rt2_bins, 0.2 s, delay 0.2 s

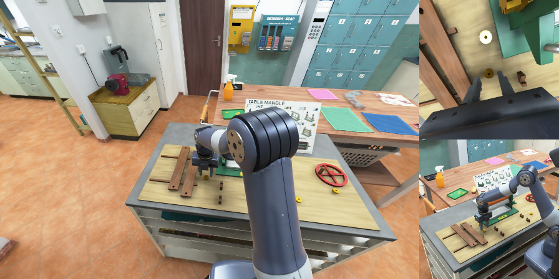R 475 243 53, 0 -1 -100, 0 -100 1, 39. Base. Camera 25 166 662, 75 10 -66, 14 -99 0

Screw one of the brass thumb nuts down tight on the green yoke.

0 127 128 123 128 128 128 164 128 128 128
